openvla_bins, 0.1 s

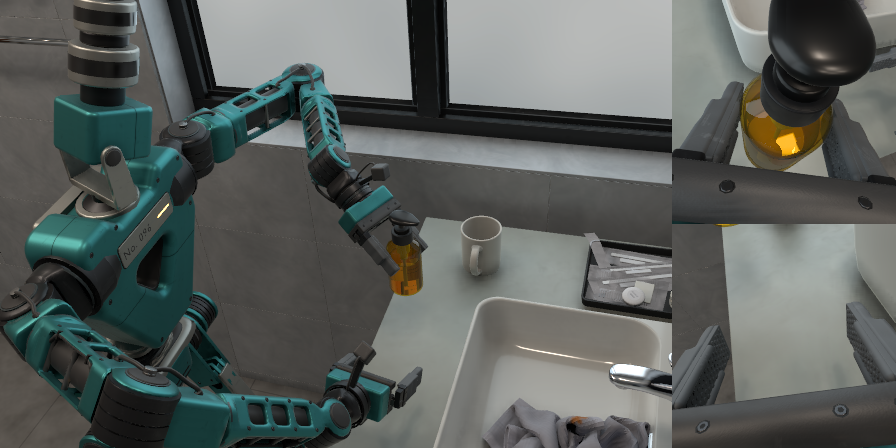R 82 233 1262, 48 -22 85, 87 22 -43, 94. L 120 56 1342, 63 76 -15, -71 49 -50, 62. Camera 1063, -11 -78 -61

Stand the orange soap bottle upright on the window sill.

128 128 128 128 128 128 254 133 114 139 126 117 119 142
